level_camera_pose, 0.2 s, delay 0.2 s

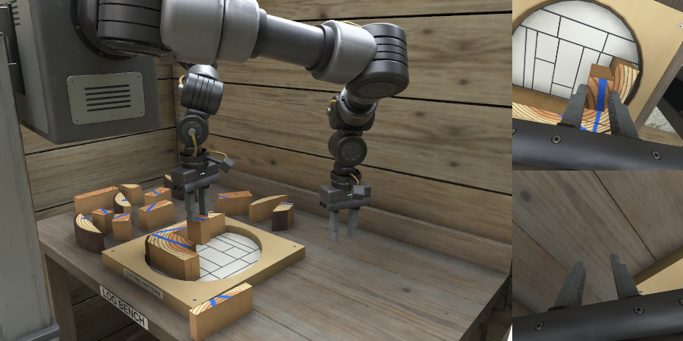R 197 447 956, 0 100 0, -94 0 -34, 34. L -144 402 979, 0 100 1, -62 0 -78, 29. Base. Camera 556, 0 29 96, 100 1 0
R549612489500600500406500466034 L464600495500600501438500422029 B500500500

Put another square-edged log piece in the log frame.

L466600491500600500432500427021
